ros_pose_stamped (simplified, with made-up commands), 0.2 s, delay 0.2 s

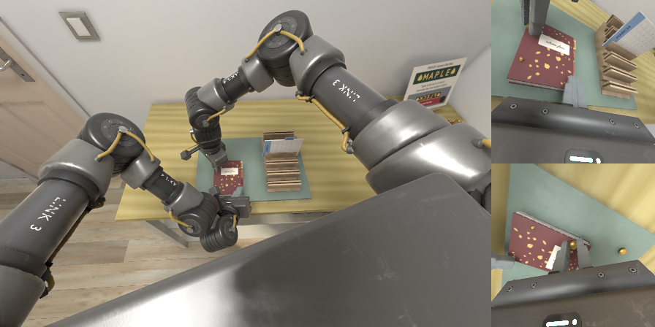R 507 -49 842, 0 0 -100, 93 37 0, 15. L 384 -100 842, 69 -49 -53, -40 -87 29, 0. Base. Head -20 57. Camera 115 -23 1454, 51 -19 -84, -34 -94 0
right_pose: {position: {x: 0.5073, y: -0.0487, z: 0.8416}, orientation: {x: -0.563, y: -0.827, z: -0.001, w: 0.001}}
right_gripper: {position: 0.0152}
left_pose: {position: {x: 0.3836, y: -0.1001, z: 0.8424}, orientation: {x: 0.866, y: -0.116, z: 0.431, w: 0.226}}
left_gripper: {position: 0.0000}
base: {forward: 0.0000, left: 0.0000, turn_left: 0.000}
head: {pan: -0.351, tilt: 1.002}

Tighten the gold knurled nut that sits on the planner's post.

right_pose: {position: {x: 0.5076, y: -0.0488, z: 0.8415}, orientation: {x: -0.877, y: -0.481, z: 0.001, w: 0.004}}
right_gripper: {position: 0.0073}
left_pose: {position: {x: 0.3840, y: -0.1000, z: 0.8393}, orientation: {x: 0.868, y: -0.117, z: 0.427, w: 0.224}}
